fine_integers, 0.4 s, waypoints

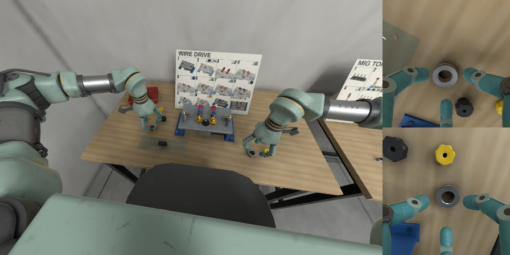R 394 -225 60, 0 0 -100, -92 40 0, 51, tips 0 -33 147, 29 17 147, -29 17 146. L 473 269 46, 0 0 -100, 54 84 0, 51, tips 0 33 146, 29 -17 147, -29 -17 147. Base. Camera 99 10 543, 60 8 -80, 14 -99 0
39377,-22510,6017,17226,-26206,13,5060,0,-3345,14688,2899,1670,14657,-2854,1653,14633,47261,26870,4558,8830,30124,68,5068,0,3347,14634,2883,-1657,14682,-2891,-1650,14693,0,0,0

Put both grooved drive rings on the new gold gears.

39073,-22751,1565,19274,-24797,21,5067,0,-3355,14686,2927,1640,14646,-2861,1665,14628,47267,26570,1591,8808,30188,-67,5047,0,3321,14712,2896,-1653,14677,-2907,-1622,14682,3,0,-1
